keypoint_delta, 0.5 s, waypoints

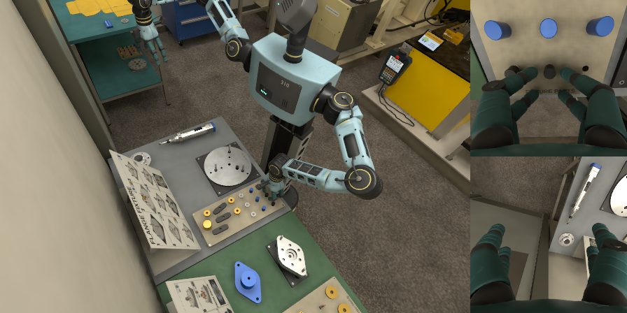R -311 683 1009, 0 100 0, 72 0 -69, 112, tips 19 -66 131, 19 66 131, -19 66 131, -19 -66 131. L 211 1064 584, 0 100 0, -47 0 88, 28, tips 19 22 131, 19 -22 131, -19 -22 131, -19 22 131. Base. Camera 1079, 4 81 59, 100 -5 0

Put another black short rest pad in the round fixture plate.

R500500500499500500499500500 L499501501506500489495500511t500493500i500508500m500508500r500492500 B500500501
